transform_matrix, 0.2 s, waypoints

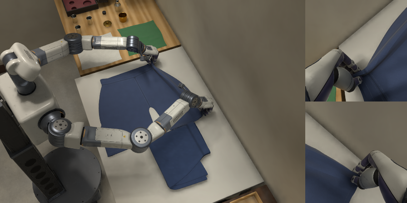R 765 -383 50, 4 0 -100, 99 -14 4, 0, tips 15 36 125, 21 51 126, 4 52 126, -13 47 122, -28 49 109. L 754 51 31, 4 -1 -100, -97 25 -4, 0, tips 16 -32 123, 21 -48 125, 3 -45 125, -12 -47 122, -28 -49 110. Base. Camera -3 -1012 1559, 32 45 -83, 80 -59 -1
right matrix: 0.139 0.990 0.037 0.765 0.990 -0.139 -0.005 -0.383 0.001 0.038 -0.999 0.050; gripper: 0.000; thumb: 0.015 0.036 0.125; index: 0.021 0.051 0.126; middle: 0.004 0.052 0.126; ring: -0.013 0.047 0.122; little: -0.028 0.049 0.109
left matrix: -0.250 -0.968 0.035 0.754 -0.968 0.249 -0.007 0.051 -0.002 -0.036 -0.999 0.031; gripper: 0.000; thumb: 0.016 -0.032 0.123; index: 0.021 -0.048 0.125; middle: 0.003 -0.045 0.125; ring: -0.012 -0.047 0.122; little: -0.028 -0.049 0.110
base: 0.000 0.000 0.000

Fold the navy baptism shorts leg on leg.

right matrix: 0.147 0.987 0.067 0.758 0.989 -0.147 -0.014 -0.383 -0.004 0.069 -0.998 0.077; thumb: 0.020 0.074 0.106; index: 0.019 0.030 0.116; middle: 0.005 0.040 0.120; ring: -0.012 0.047 0.121
left matrix: -0.249 -0.966 0.065 0.750 -0.968 0.249 -0.017 0.052 0.000 -0.068 -0.998 0.047; thumb: 0.019 -0.063 0.110; index: 0.018 -0.028 0.114; middle: 0.006 -0.037 0.120
